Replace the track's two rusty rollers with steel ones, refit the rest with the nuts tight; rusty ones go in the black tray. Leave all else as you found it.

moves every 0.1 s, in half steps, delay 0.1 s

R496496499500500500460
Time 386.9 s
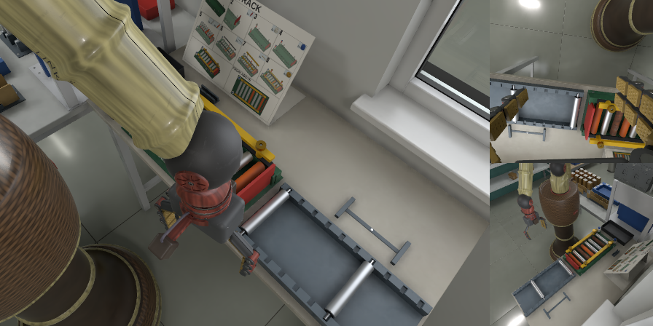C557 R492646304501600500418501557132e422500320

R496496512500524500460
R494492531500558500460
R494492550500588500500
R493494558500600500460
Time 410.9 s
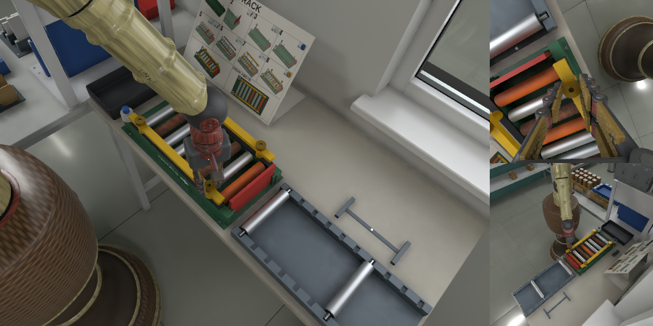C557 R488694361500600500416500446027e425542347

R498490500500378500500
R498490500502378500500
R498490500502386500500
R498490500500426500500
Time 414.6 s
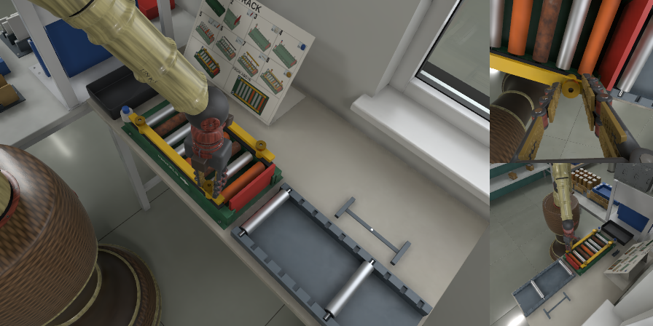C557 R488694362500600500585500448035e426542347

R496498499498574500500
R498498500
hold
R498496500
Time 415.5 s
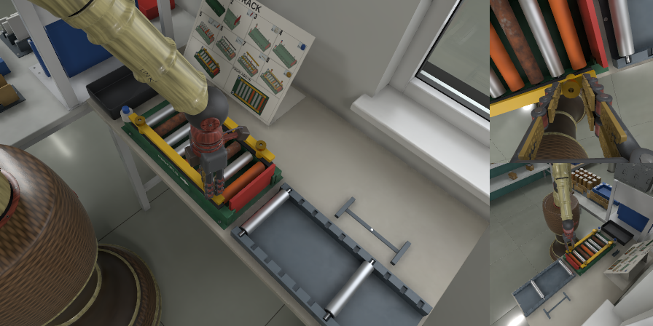C557 R488694361500600500549500413034e425542347

R498496500502436500500
R498496498502402500500
R496496498500382500500
R498496498500378500493
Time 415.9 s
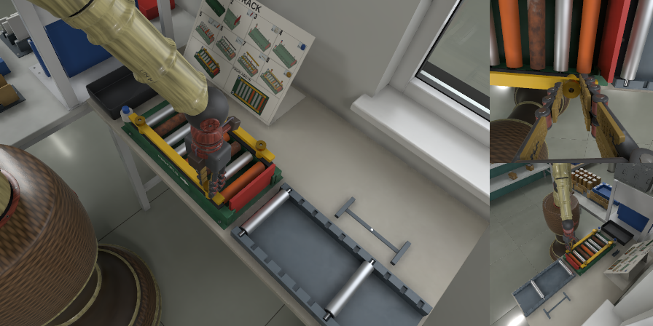C557 R488694362500600501585500447027e425542346

R498496498500378500504
R498494498502378498500
R498494498502378500500
R498494498500378500500
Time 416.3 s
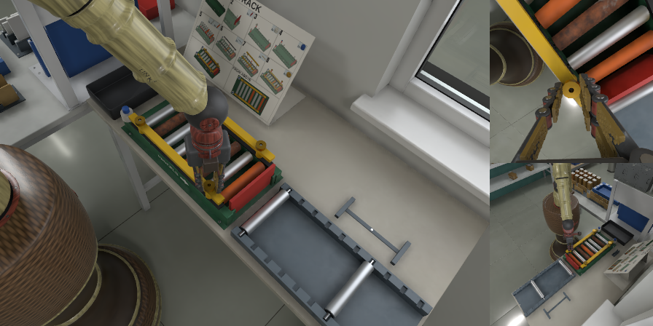C557 R487694362500600501595500531027e425542347

R498494498500378498500
R500494498500378500500
R500494498500376500500
R500494498502376498500
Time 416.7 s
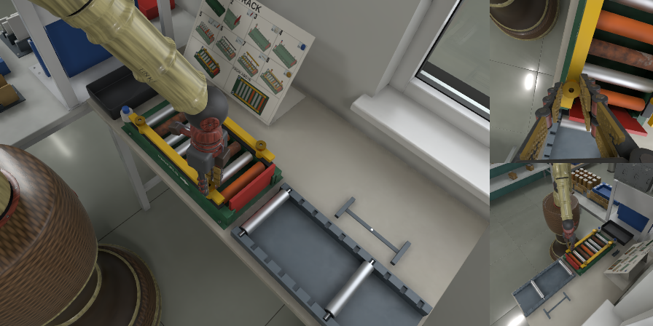C557 R487694362500600500537500593027e425542347

R500494498502378498500
R500492498502378500500
R500492500502378500500
R500492500502378500500
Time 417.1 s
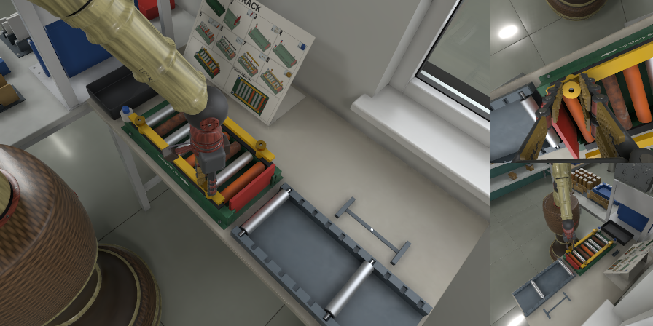C557 R487694361500600500452500588027e425542347

R500492500502378500500
R500492500502378500500
R500492500502378500500
R500492500502378500500
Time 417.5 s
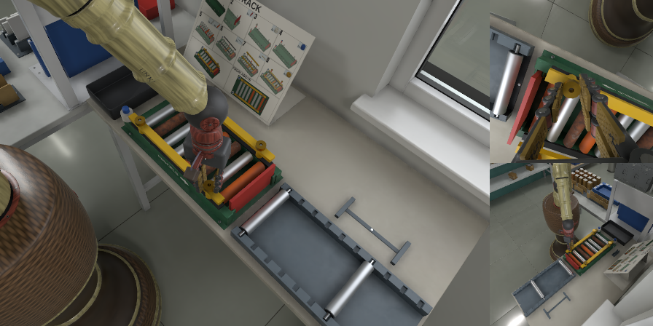C557 R487694361500600500402500519027e425542347

R498492500502378500500
R498490500502378500500
R498490500502378500500
R498490500502378500500
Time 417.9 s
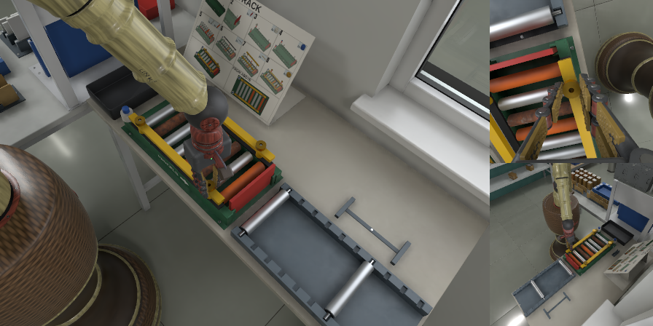C557 R488694361500600500422500437027e425542347

R498490500502378500500
R498490500502386500500
R496490499502426500500
R496490499500470500500
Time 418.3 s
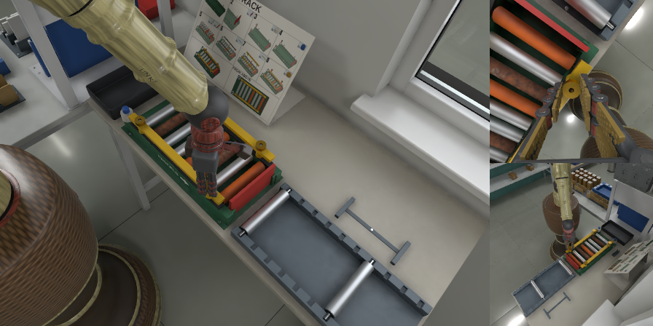C557 R488694361500600500493500400027e425542347

hold
hold
R496490499502502500510
R496490499500504500508
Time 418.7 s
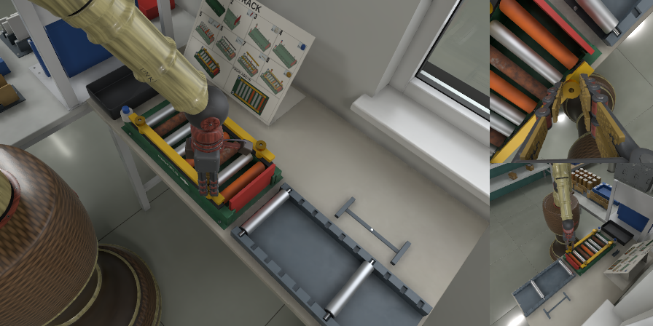C557 R488694361500600500499500400027e425542347

R496490499500512500500
R496490499500526500500
R496490499500562500500
R496490499500594500500
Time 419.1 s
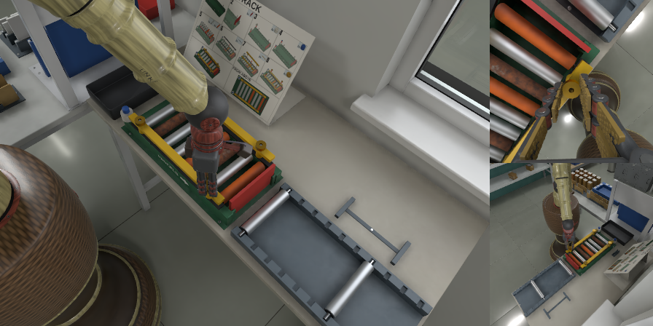C557 R488693361500600500476500403034e425541346

R496494499500612500500
R498502500500616500500
R500502500500616500500
R498500500500614502500
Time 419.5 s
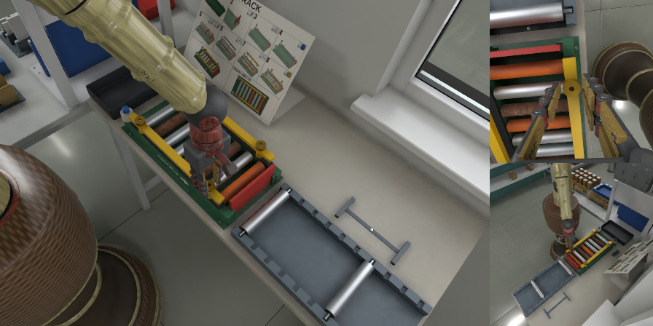C557 R488693362501600501419501442035e425541346

R496498498500614502500
R496496498498614500500
R496496499498616500500
R496498499498616500500
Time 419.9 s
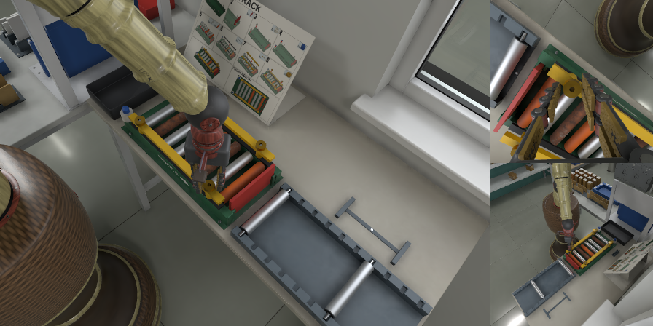C557 R488693361500600500405500530035e425542346

R498498500500614500500
R498498500500614500500
R498496500500616500500
R496498499500616500500
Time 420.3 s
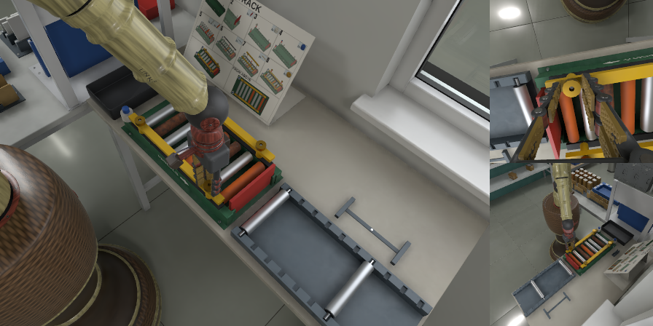C557 R488693361500600500448500586035e425542346

R496498499500614500500
R496498499498606500500
R498496500498570500500
R498496500500528500500
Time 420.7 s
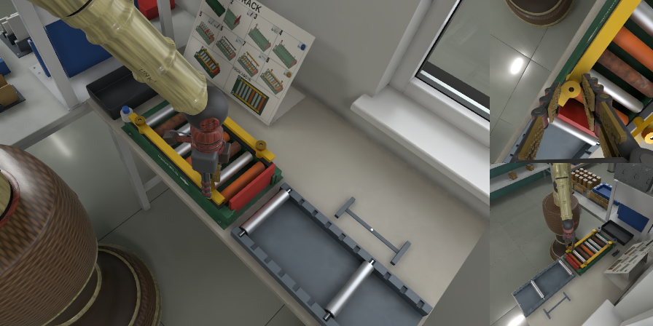C557 R488694362500600500526500597035e425542347

hold
hold
R498496500500498500487
R498496500500496500500
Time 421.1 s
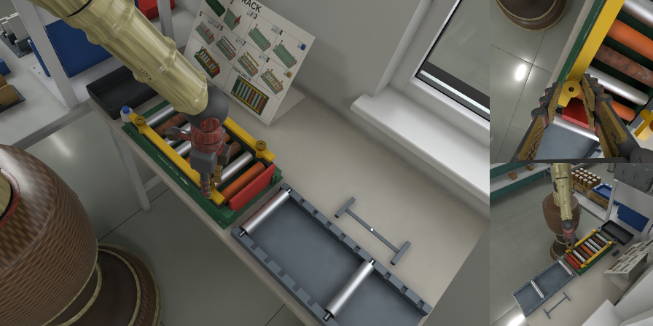C557 R488694361500600500528500596035e425542347

R498496500500488500500
R496498499500474500500
R496496499500438500500
R496496499502406498500
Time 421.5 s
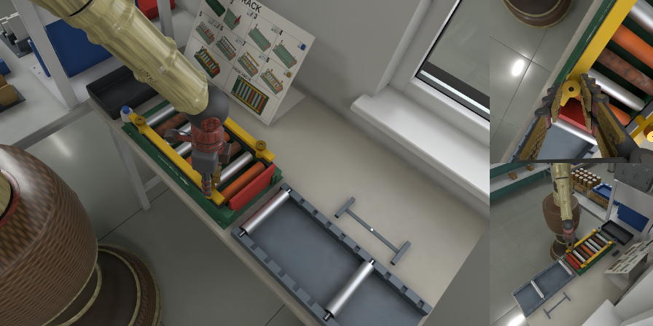C557 R488694361500600500514500599028e425542347

R496496499502388500500
R496496499500386500493
R496494498500384500500
R496494498500384500500
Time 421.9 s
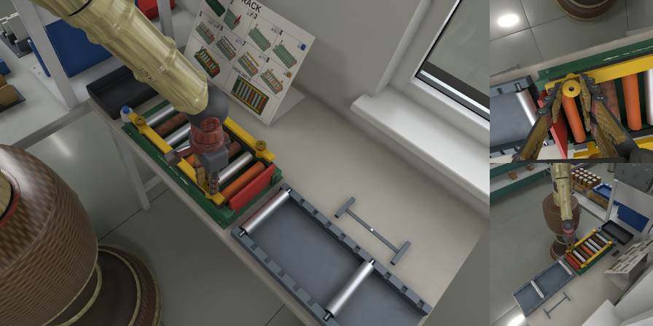C557 R488693362500600500432500573027e425542347

R496494498500384500500
R496494498502386500500
R498494498502386500500
R498492498502384500500
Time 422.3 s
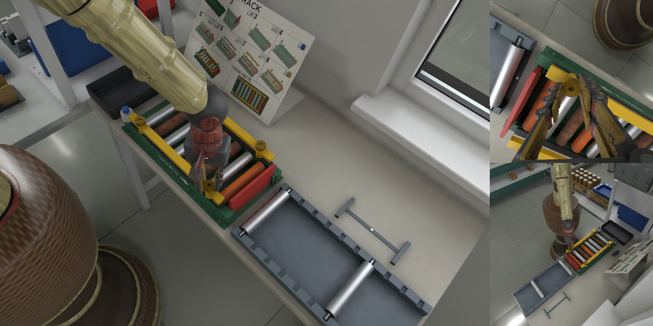C557 R487693362500600500400500499027e425542346

R498492498500384500500
R498492498500384500500
R500492498500384500500
R500492498500384498500
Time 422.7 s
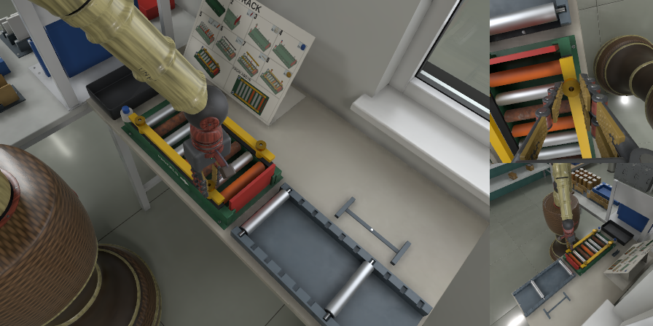C557 R487693362500600500433500426027e425542347

R500490498502386498500
R500490498502394500500
R500490498502430500500
R500494498500472498500
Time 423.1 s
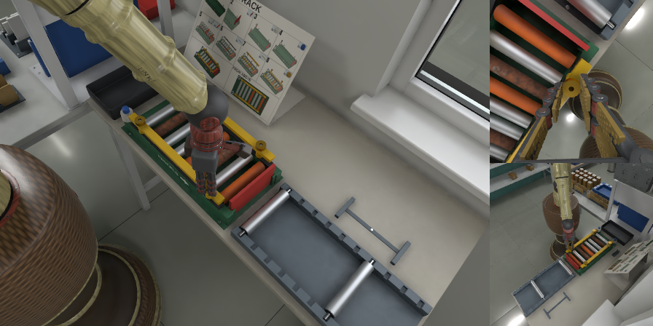C557 R487693361499600500493500400027e425541346

hold
hold
R500488500500500500508
R500476500
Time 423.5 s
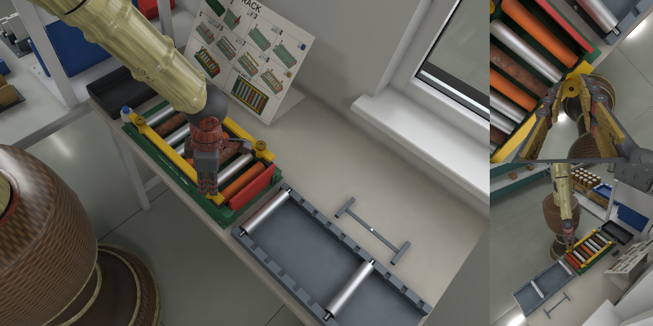C557 R487693361500600500499500400027e425541346

R500464500
R500462498500504498500
R515468494500524500500
R536476490500548500500
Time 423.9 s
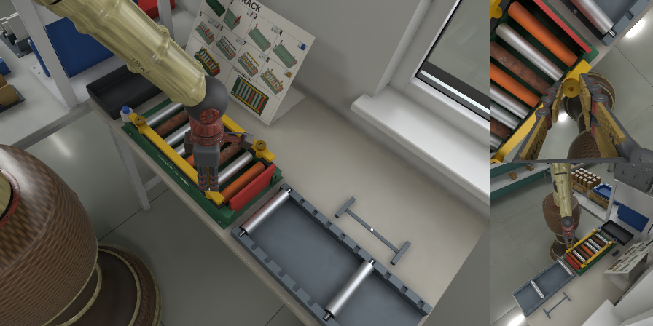C557 R489686361500600501493501400027e421538345

R558486485498572502500
R571494483498588500500
R577496482498596500500
R575496480500600498500
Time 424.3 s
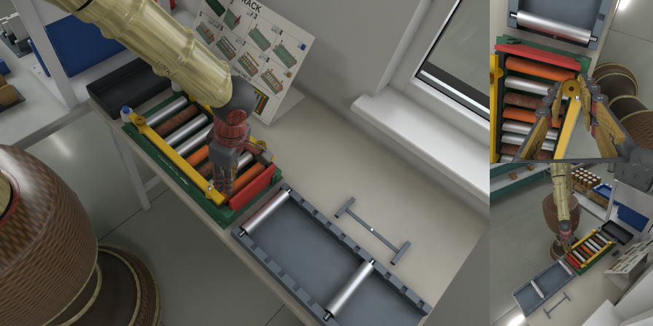C557 R503685358499600500439500421027e430542344

R575496480500600498500
R573496481498598498500
R575498482498598498500
R577500482498600498500
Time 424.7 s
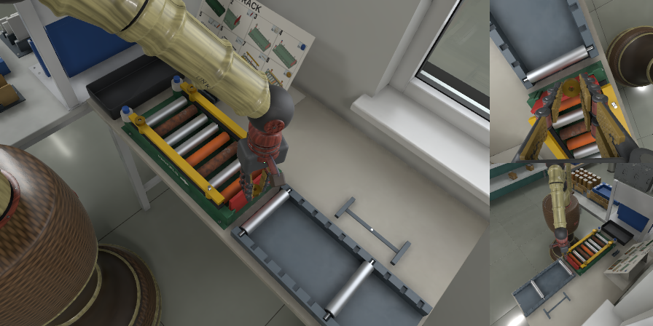C557 R517684354499600500404500472027e437547343

R575508480498600500500
R575520480498598500500
R569544483500590498500
R560564486500580498500
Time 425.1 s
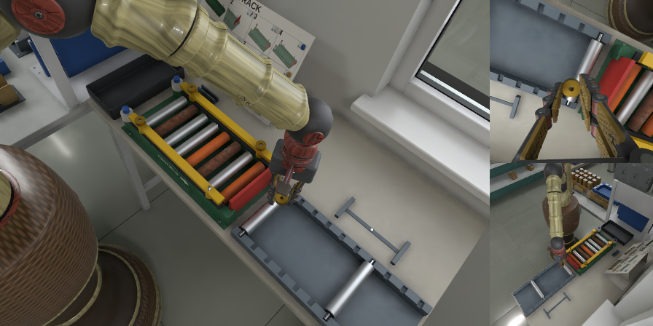C557 R534688350499600500409499541027e448556341

R540584489498556498500
R521592493499532496500
R504586499501514496500
R498572500
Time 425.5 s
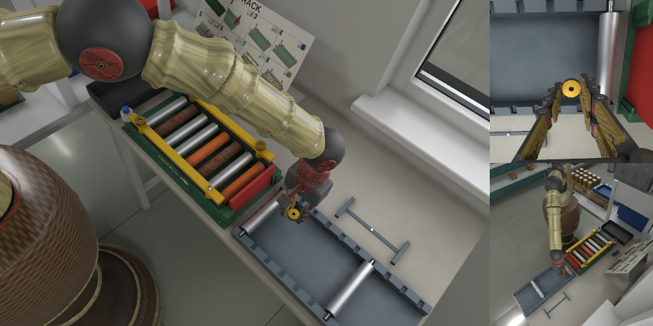C557 R542706348499600500429499570027e459571341

R496552499
R494536499
R498514500
hold
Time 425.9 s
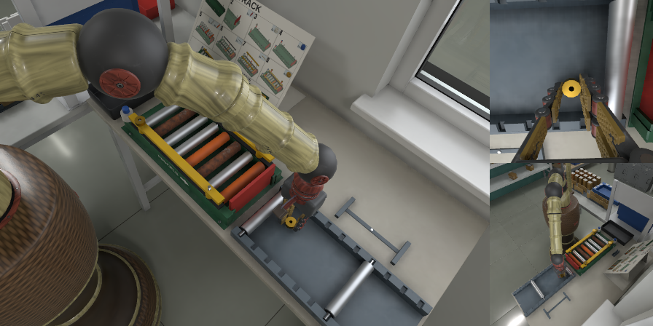C557 R542716348500600501430500571027e462578341

hold
R496504499500500500515
hold
hold
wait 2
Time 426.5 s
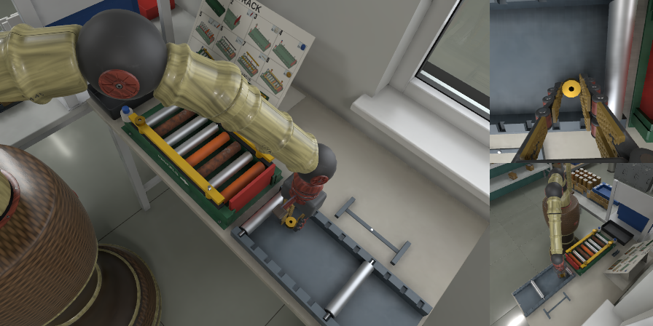C557 R542716348500600501430500571027e462579341

hold
R494500501
hold
R494486501
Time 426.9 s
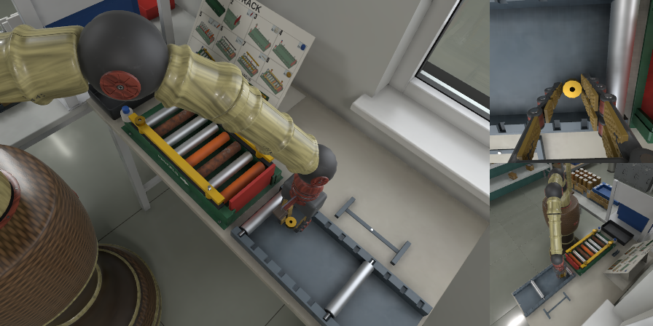C557 R542717348500600501430500571041e462579341

R494464501
R496432501500500500500
R492406503500504500500
R481392510500512500500
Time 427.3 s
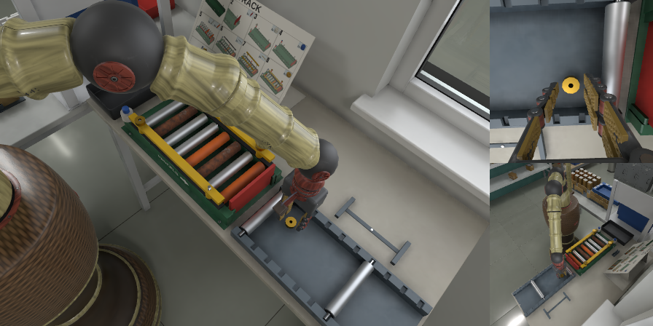C557 R542708348500600500430500571042e458571341

R465394518500522500500
R448408530500536502500
R430426539500550502500
R417448550500562502500
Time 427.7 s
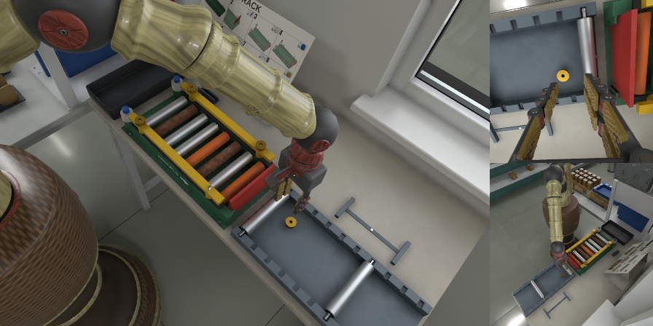C557 R535690352501600501442500581042e450559342

R408468553500568502500
R404484556500570502500
R402492556500572502500
R402494556500572502500
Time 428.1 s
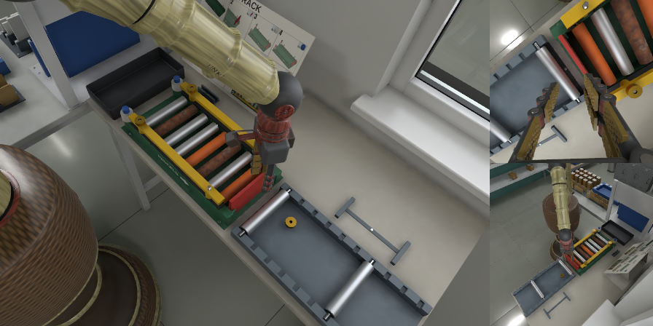C557 R518683363501600500484500599042e437548347

R402496556500572502500
R404496558502572502500
R402498558502572500500
R404496556500574500500
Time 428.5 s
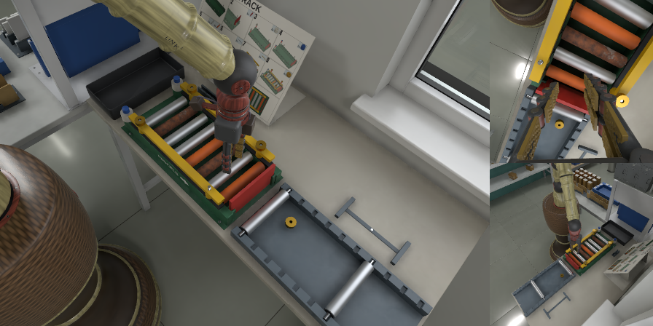C557 R496683376501600500541500591042e423540353

R402496556500574502500
R404496556502572502500
R404498556502572500500
R402496556500572500500
